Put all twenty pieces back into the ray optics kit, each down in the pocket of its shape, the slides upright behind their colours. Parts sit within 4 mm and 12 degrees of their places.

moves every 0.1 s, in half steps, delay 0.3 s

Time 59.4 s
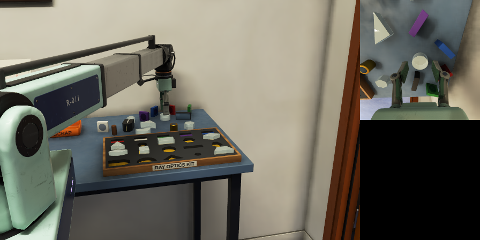C519 R482606587500600500479500598056e477549562

hold
R500500500500500500460
R500500500500500500460
R500500500500500500460
hold
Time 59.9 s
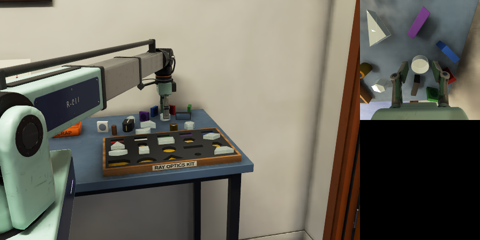C519 R482609587500600500479500598056e477551562

R500500500500500500460
R500500500500500500490
R501488496500500500490
R501468487500500500490
R503450465
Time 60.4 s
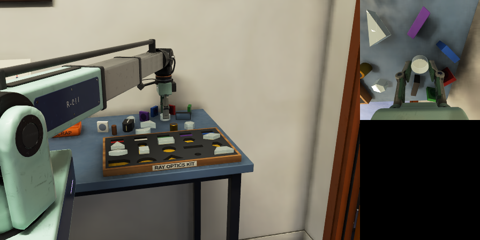C519 R482609587500600500479500598041e477551562

R505444429
R509452398
R509464374
R511474364
R509484359
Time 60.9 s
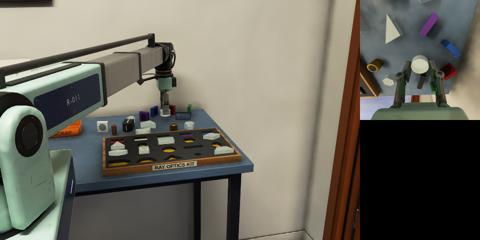C519 R483602580500600500479500598041e477546558

R509490359
R510494357
R512498358
R510498357
R512500358
